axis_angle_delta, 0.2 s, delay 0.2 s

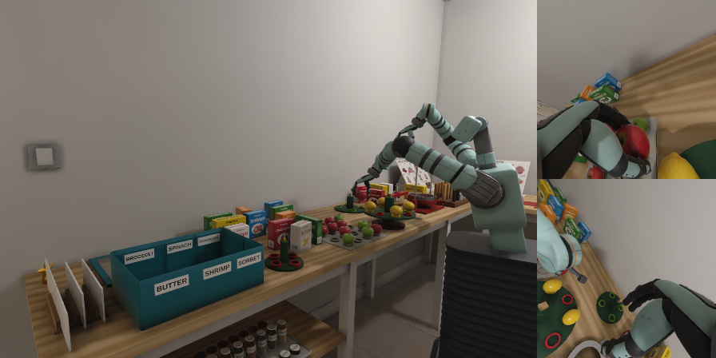R 452 -199 413, 0 0 -100, 100 0 0, 55, tips 13 5 104, 18 73 105, 3 73 105. L 607 0 160, 0 1 -100, -90 -44 -1, 46, tips 13 -8 105, 18 -66 105, 3 -67 105. Base. Camera 102 1594 479, 56 -82 -15, -83 -56 1

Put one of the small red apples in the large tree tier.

right position: 0.0 -0.1 0.0; gripper: 5.6; thumb: 0.0 0.0 0.0; index: 0.0 0.0 0.0; middle: 0.0 0.0 0.0
left position: -2.5 -9.3 -1.4; rotation: -0.06 0.09 -0.99 3.2; gripper: 3.1; thumb: 0.0 -1.2 -0.1; index: 0.0 0.7 -0.1; middle: 0.0 0.5 -0.1
base: 0.0 0.0 0.0
